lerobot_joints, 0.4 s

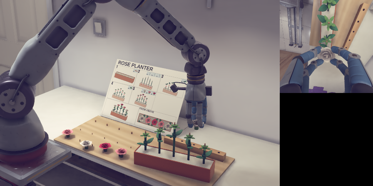R joints 43 35 98 -3 43 -56, 664 -415 225, 2 -8 -100, 97 26 0, 22, tips 19 -19 147, 18 20 146, -18 17 146, -18 -16 146. Torso joints 499. Base. Camera -416 -927 802, 76 53 -37, 57 -82 0
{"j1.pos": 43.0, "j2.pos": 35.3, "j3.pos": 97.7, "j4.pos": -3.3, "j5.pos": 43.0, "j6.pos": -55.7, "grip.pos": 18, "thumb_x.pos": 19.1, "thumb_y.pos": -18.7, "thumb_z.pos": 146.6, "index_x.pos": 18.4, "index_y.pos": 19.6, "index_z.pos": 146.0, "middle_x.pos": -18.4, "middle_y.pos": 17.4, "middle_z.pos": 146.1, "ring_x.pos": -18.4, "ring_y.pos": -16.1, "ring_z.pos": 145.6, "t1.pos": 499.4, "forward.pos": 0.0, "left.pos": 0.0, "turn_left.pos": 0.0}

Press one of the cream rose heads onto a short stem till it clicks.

{"j1.pos": 45.1, "j2.pos": 39.2, "j3.pos": 92.4, "j4.pos": -2.9, "j5.pos": 43.4, "j6.pos": -64.9, "grip.pos": 5, "thumb_x.pos": 18.0, "thumb_y.pos": -1.7, "thumb_z.pos": 139.6, "index_x.pos": 19.4, "index_y.pos": -3.4, "index_z.pos": 136.0, "middle_x.pos": -17.4, "middle_y.pos": -3.6, "middle_z.pos": 137.1, "ring_x.pos": -17.4, "ring_y.pos": 2.9, "ring_z.pos": 137.6, "t1.pos": 499.4, "forward.pos": 0.0, "left.pos": -0.1, "turn_left.pos": 0.0}
